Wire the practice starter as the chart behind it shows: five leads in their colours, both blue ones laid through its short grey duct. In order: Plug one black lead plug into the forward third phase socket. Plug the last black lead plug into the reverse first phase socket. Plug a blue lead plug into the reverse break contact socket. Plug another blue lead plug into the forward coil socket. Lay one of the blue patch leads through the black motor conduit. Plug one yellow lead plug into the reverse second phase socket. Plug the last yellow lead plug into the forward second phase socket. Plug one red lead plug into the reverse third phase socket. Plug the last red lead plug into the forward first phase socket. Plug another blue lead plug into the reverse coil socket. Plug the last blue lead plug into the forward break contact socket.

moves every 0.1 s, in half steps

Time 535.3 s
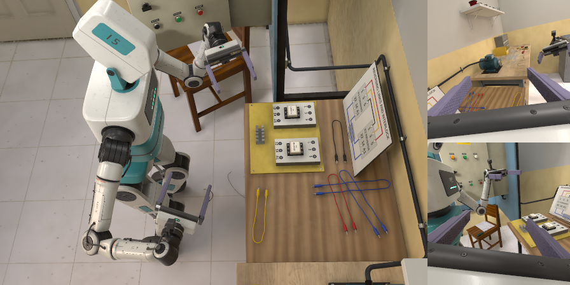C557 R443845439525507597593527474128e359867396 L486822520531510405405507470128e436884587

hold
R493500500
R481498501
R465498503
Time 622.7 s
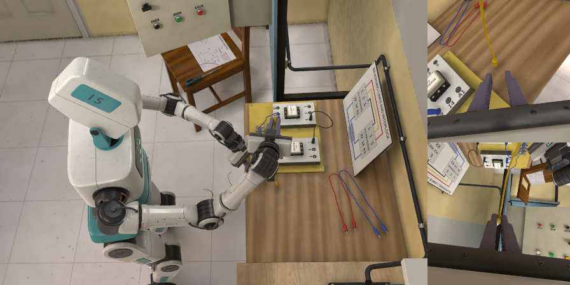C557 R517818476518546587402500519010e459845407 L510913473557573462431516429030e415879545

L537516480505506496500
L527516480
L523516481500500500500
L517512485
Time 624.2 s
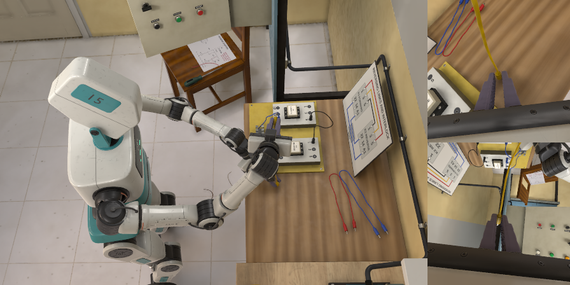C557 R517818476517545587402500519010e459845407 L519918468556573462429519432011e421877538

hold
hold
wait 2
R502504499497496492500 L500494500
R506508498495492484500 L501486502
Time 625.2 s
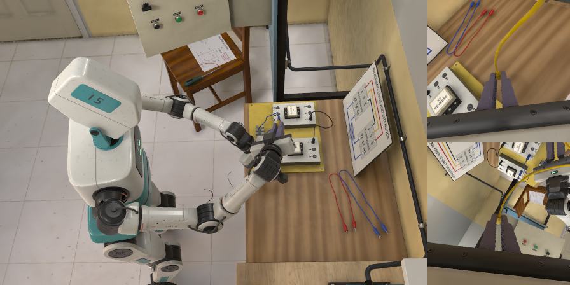C557 R521823474520547586409542498010e459847404 L521908471558574465434517427011e423874539

R520536493478468432500 L522452533498482504500
R520538493479468431500 L524452537497480502500
R519540491479468431500 L526454536497478502500
R520542490478466432500 L527454537497478502500
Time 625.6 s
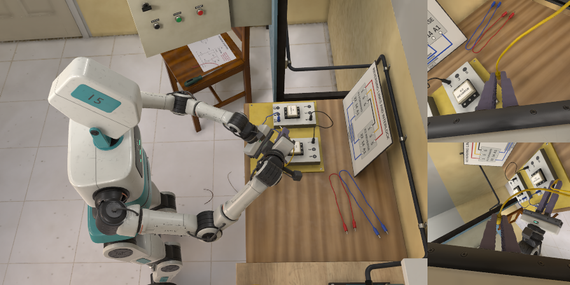C557 R525832473525549584446579470010e458851398 L527898479561574472446513417011e426870540

R521544492476466433500e493516488 L528456539497478502500
R520546493474466434500 L527458540497478502500
R520548493474466434500 L528458542496476501500e512484493
R520550490474466434500 L529458543496476501500
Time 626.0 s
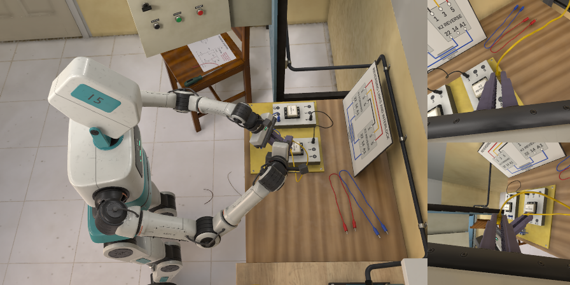C557 R530843471528551581500585447010e456854395 L533888488564574481461510408011e430866539

R519552491473464436500 L529460543496476501500
R519554491473464436500 L530462545494474499500e518466511
R520556493473464436500 L531464546496474498500e517460517
R521558492471464437500 L531466549496474498500e517458517
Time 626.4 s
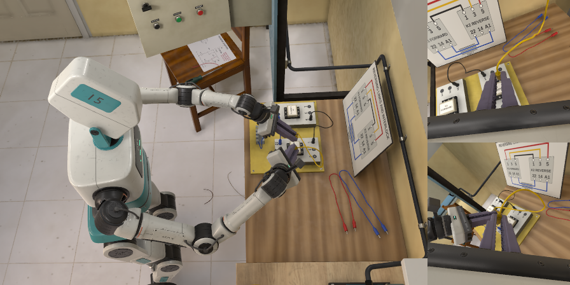C557 R534855469532553579553559439010e454858391 L539880499567574491480506402011e433858540

R519560491470464438500 L531470549493472498500e515460514
R519560491470464438500 L533472548493472498500e513462511
R517556493472466444500 L530476545493476498500e512468506
R515548494476472453500 L526480538495478496500e510474503
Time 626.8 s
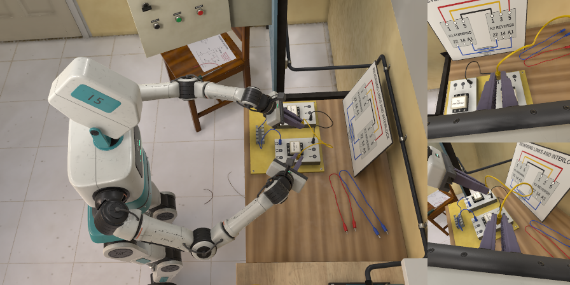C557 R538868468536554576585516449010e452861388 L546874509569572501500501400011e437850543

R511534495484480467500 L518486529496484498500e507478502
R506522495490488480500 L510492517499492498500e504484505
R503510498495494489500 L505498506499496498500e501492504
L501498502
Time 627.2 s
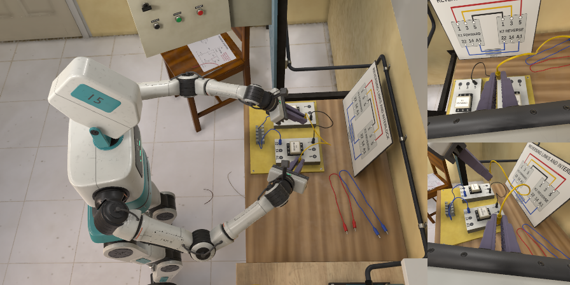C557 R539872467537554575590500456010e451863387 L548872512570571504507500400011e437847543

hold
hold
B502500501
B510500509
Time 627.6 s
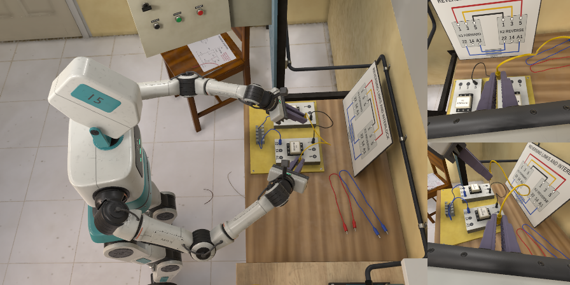C557 R540871468537554576590500456010e451863387 L548872513570571505507500400011e438846544

B525501524
R504504505 B539501539
L505508506 B547502546
B545502545
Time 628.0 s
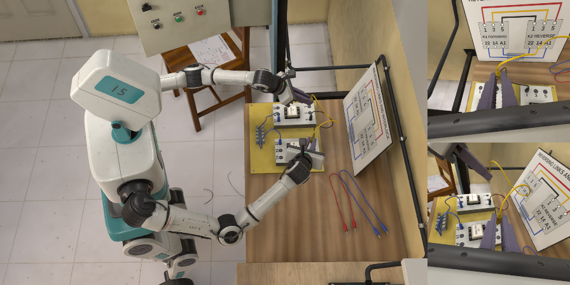C557 R554872493527554579595500467010e473863399 L557873539569571513519500402011e443847554

R498498501 B536501535
B520500520
R496496495
R497496492 L498494494
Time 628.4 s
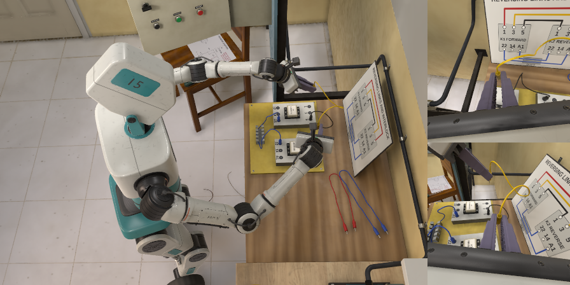C557 R560872504523554581596500472010e487863409 L560873550568571516524499403011e446847561

hold
hold
R501502502
hold
hold
